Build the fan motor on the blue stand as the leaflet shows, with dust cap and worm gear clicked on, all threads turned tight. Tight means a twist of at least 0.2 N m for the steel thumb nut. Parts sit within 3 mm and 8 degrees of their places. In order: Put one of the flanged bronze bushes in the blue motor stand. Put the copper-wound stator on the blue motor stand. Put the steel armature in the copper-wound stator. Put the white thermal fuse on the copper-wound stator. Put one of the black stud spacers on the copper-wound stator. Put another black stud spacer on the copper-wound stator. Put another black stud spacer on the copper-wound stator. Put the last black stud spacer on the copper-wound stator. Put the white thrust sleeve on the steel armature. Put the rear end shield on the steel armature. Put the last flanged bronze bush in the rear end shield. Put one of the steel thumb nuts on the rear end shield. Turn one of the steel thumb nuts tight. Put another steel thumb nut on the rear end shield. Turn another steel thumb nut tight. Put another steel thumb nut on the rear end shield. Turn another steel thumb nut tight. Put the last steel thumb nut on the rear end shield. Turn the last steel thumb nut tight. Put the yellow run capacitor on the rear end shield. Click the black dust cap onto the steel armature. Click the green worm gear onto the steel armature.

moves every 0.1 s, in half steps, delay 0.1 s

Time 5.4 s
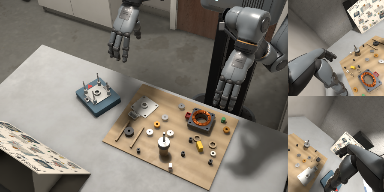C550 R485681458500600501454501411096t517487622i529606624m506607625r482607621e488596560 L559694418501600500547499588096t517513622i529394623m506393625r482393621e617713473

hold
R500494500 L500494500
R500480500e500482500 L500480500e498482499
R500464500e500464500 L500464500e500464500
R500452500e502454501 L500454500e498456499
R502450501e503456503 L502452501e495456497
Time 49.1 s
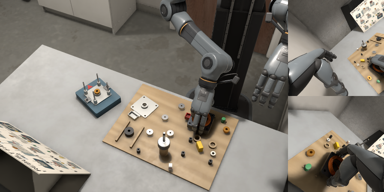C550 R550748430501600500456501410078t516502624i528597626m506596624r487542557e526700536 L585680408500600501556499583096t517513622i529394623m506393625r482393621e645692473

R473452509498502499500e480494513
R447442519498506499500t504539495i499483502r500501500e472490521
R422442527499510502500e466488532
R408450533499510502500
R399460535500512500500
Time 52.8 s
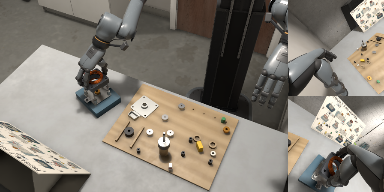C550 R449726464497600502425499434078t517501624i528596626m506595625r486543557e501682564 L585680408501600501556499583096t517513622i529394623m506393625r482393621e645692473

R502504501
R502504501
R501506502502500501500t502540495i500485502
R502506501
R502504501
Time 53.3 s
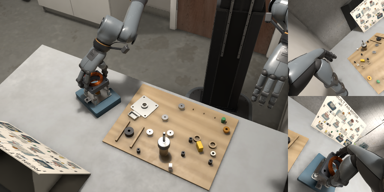C550 R448729464496600503425499434078t517501624i528596626m506595625r486543557e501682563 L585680408501600501556499583096t517513622i529394623m506393625r482393621e645692473

R502504501
R502504501
R502504501
R502504501
R502504501
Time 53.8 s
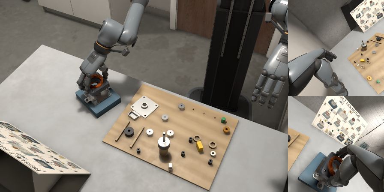C550 R448732464496600503425499434078t517502624i528596626m506596625r486543557e502683563 L585680408501600501556499583096t517513622i529394623m506393625r482393621e645692473

R502506501
R502506501
R502506501
R502504501
R502504501
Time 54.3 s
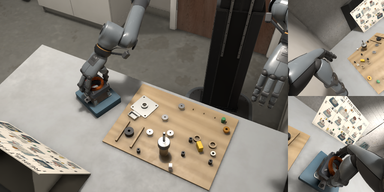C550 R448735464496600503425499434078t517502624i528596626m506596625r486543557e503684563 L585681408501600501556499583096t517513622i529394623m506393625r482393621e645692473

R502504501
R502504501
R502504501
R502504501
R501504502
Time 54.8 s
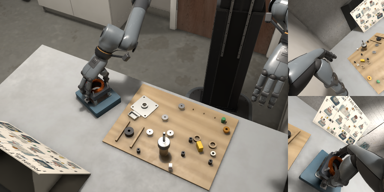C550 R449738464496600503425499434078t517502624i528596626m506596625r486543557e503685562 L585681408501600501556499583096t517513622i529394623m506393625r482393621e645692473

R501504502
R502502501
R502492501
Rt503539496i500484502
hold
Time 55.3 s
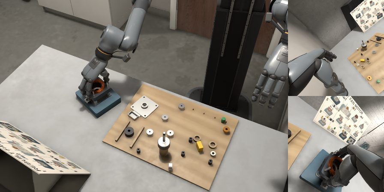C550 R449739464496600503425499434078t516502624i528596626m506596625r486543557e504685562 L585681408501600501556499583096t517513622i529394623m506393625r482393621e645692473

hold
hold
hold
R502496501
R500502500
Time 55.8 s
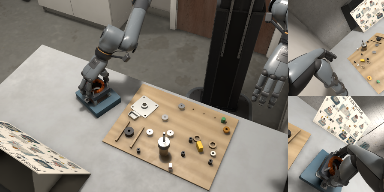C550 R449739464496600503425499434078t516502624i528596626m506596625r486543557e504685562 L585680408501600501556499583096t517513622i529394623m506393625r482393621e645692473

R500504500
R502494501
hold
hold
hold
